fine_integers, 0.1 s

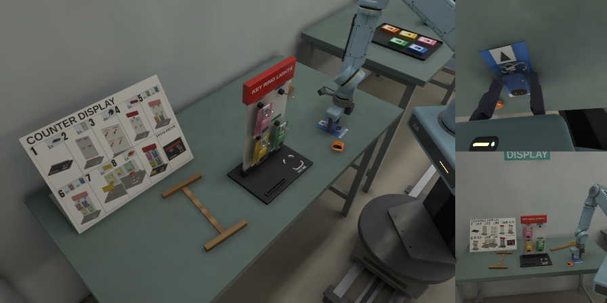R 386 -198 17, 0 0 -100, -69 -72 0, 49. Base. Camera 863 776 850, -5 -71 -70, -100 7 0
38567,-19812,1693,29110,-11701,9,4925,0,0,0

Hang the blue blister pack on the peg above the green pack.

38675,-19709,3493,29033,-11670,50,4573,5,6,1
